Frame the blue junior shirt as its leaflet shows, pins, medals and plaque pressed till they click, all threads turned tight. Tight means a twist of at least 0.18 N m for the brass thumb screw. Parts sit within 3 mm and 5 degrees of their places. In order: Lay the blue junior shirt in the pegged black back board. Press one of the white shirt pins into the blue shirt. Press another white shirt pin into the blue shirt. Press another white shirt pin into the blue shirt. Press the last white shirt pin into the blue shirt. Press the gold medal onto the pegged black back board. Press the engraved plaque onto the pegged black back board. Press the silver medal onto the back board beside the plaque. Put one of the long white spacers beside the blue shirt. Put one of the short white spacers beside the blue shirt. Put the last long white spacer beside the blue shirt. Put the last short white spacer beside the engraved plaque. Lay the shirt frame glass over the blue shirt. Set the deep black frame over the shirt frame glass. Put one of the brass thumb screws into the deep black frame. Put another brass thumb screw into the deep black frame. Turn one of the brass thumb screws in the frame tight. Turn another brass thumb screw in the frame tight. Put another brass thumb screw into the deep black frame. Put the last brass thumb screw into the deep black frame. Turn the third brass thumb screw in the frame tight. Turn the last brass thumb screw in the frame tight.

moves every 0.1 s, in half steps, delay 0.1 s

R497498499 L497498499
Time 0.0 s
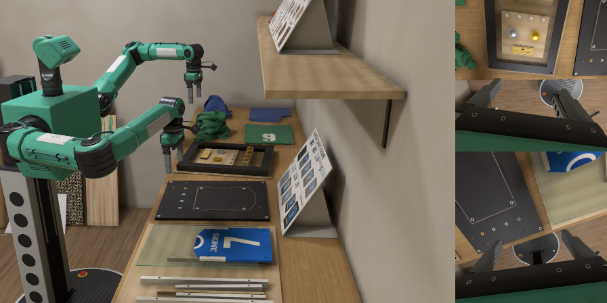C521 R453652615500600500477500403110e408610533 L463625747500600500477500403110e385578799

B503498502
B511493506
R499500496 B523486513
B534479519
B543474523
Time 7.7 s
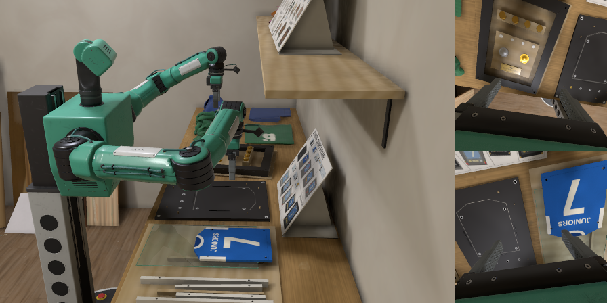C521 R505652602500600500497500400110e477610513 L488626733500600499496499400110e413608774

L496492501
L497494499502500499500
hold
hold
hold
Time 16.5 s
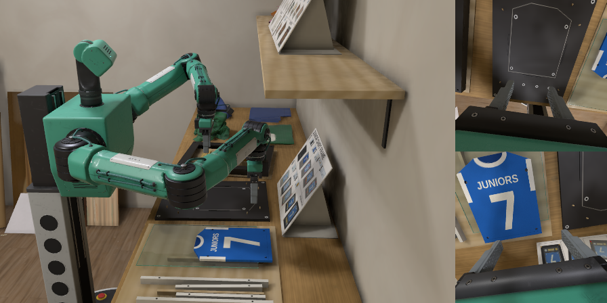C521 R524665579499600497504503600110e473618503 L480652647500600498496498400063e462584738

R522522468497500499500 L490530394
R522520468 L490530394497500499500
R523520470 L490530394
R523518470 L490530394e551506392
R522518471498500501500 L490532394497500499500e543508390
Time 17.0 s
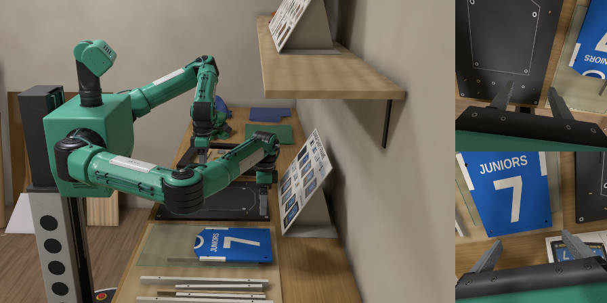C521 R530670572499600495504505600110e472620502 L478660621499600497496496400063e476583716

R520516475 L490532394e536514392
R517514479499500498500 L491530396e530518394
R516512480499500498500 L489530397497500499500e523522394
R512510482 L489530397e517526395
R510510486 L490530398497500499500e512528399
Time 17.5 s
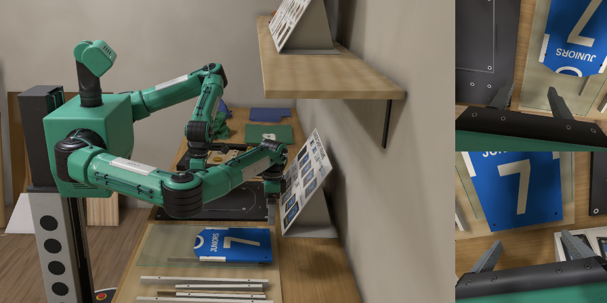C521 R536675565499600494504506600110e471622501 L475669592499600495496495400063e485586686

R508508487 L491528403e506528405
R508506490497500499500 L492526412e502532412
R507504493 L493520428497500499500e498526432
R505502497 L495516446
R502500499 L496510464
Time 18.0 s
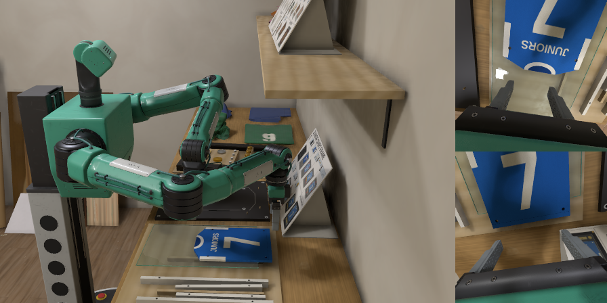C521 R539678562499600493504507600110e471623501 L474676567498600494496494400063e485594658

R502500499 L496506476
L497502488
hold
L499498503
hold
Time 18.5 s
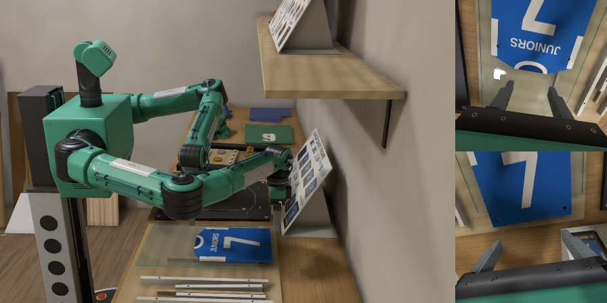C521 R539678561499600493504507600110e471623501 L473678563499600494496494400063e485595655

hold
hold
L498498504
R498496504 L499498506
L499498506
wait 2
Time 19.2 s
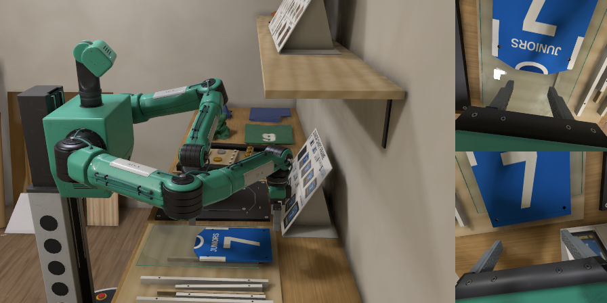C521 R539678561499600493504507600110e471623501 L473678564499600494496494400063e485595656

R498518501 L496518501
R500538500 L492538498501498497500
R500558500501500497500 L489556498
R501564497 L486564497501500497500e501530476
R499558498 L488560496501500497500e499526477
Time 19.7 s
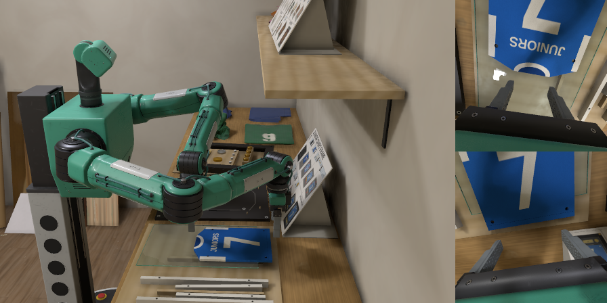C521 R539685561500600494504506600110e471627501 L472685564500600494497494400063e486599653

R500544500499500498500 L492546498
R498536501 L496536501
R497526499 L500528500
R493518500e501502502 L503518501
R488508501e499500498 L507508500
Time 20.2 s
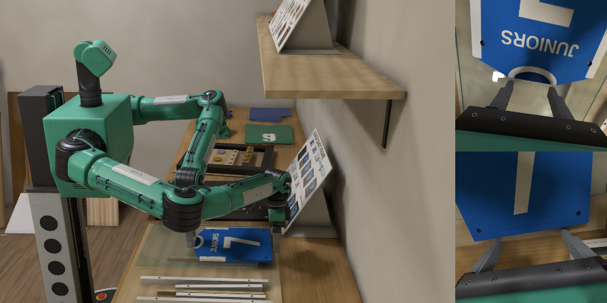C521 R540699561500600493504507600110e471633501 L471699563501600495497495400063e486605649

R485500503 L510502501
R485498503 L511500502
R485500503 L514500503
hold
hold
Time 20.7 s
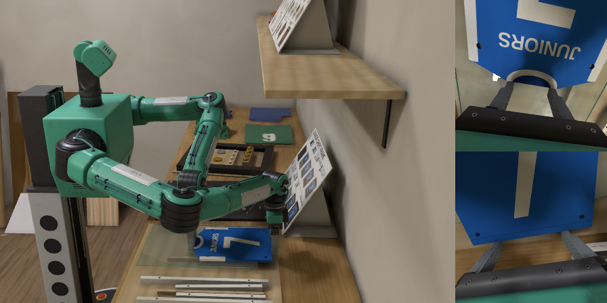C521 R539699560503600493504507600110e470633500 L472699562500600495496495400063e486606649

R486486504501500504500 L514484503
R484468505 L515468504501498494500
R484452508506500506500 L514448507506498494500
R484444513509500506500 L514436514509500496500e494458506
R485448510509504506500 L514440522509504496500
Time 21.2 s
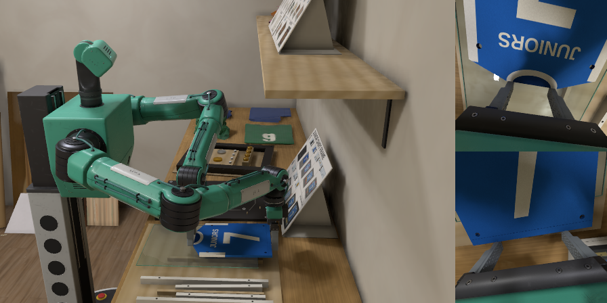C521 R538693561503600495504505600110e469631499 L471694563499600497496497400063e485603650

R484462508506510506500 L515456531507510496500
R482480505503518505500 L515474545504518495500
R479492502502526506500 L517488558499524496500
R477498501502532506500 L521494568498530494500
R474498500501534504500 L523494571498534494500e508488567
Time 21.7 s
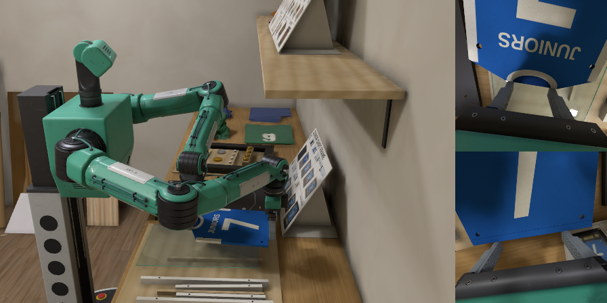C521 R538685561502600500517500598110e468628497 L471685572499600502483502402063e486597657

R469500501501536504500e493500490 L524494573498536494500e506488570
R466500503503536505500e492500488 L526494572497534495500e504492572
R466498506503536505500 L528494568497534495500
R462498508503536505500 L530494567497534495500
R461500509502536503500 L532496563497534495500
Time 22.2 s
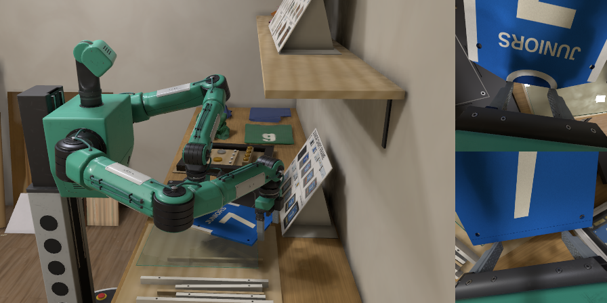C521 R533685559502600499550500587110e466628493 L475685592500600502451502413064e488595676

R460498512502536503500 L534496562495534496500
R458498516503536505500 L534494559495534496500e493502572
R454498518505536504500 L535494556496534498500e490498564
R454498521504536502500 L537494552496536498500
R453498524504536502500 L539494551495536496500
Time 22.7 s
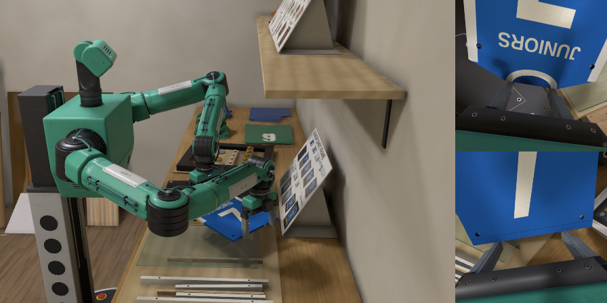C521 R524685559501600498578500562110e462629489 L482685611500600502422501438064e486596698

R453498526506536501500 L539496548495534496500
R452498529506536501500 L539496544495534496500
R452496532504534502500e499500498 L539494541496534498500
R451496535504536502500 L540494538494536499500
R450496538506536501500 L540496536493536497500e486506540
